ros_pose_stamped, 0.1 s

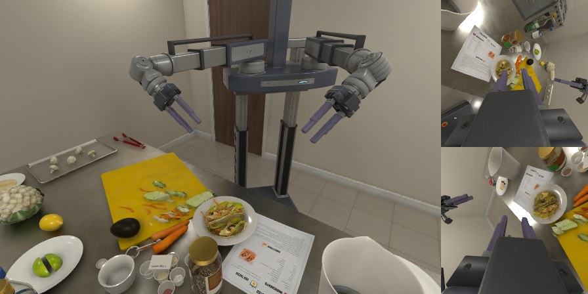R 599 -490 1268, 44 62 -65, -16 -66 -73, 30. L 734 -176 1271, 22 -74 -64, -11 -67 74, 30. Camera 1238 -474 1533, -87 9 -48, 12 99 -3
right_pose: {position: {x: 0.5985, y: -0.4898, z: 1.2676}, orientation: {x: -0.894, y: 0.164, z: -0.176, w: 0.379}}
right_gripper: {position: 0.0303}
left_pose: {position: {x: 0.7337, y: -0.1762, z: 1.2713}, orientation: {x: 0.905, y: -0.006, z: 0.124, w: 0.407}}
left_gripper: {position: 0.0298}

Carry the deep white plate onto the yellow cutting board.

right_pose: {position: {x: 0.6193, y: -0.5110, z: 1.2987}, orientation: {x: -0.853, y: 0.181, z: -0.206, w: 0.444}}
left_pose: {position: {x: 0.7115, y: -0.2221, z: 1.3025}, orientation: {x: 0.868, y: 0.017, z: 0.128, w: 0.479}}
